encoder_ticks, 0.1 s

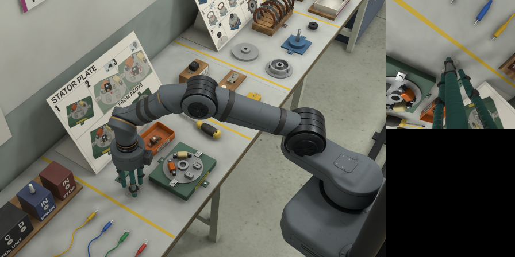R joints -1 -34 65 63 -16 61 -157, 613 277 28, 0 1 -100, 8 100 1, 44. Torso joints 769. Base. Camera -126 826 1274, 45 -51 -73, -74 -67 1
2038,1664,2783,2767,1865,2738,259,44,769,0,0,2048

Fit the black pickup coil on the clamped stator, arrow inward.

2042,1661,2791,2770,1873,2724,262,16,769,0,0,2048
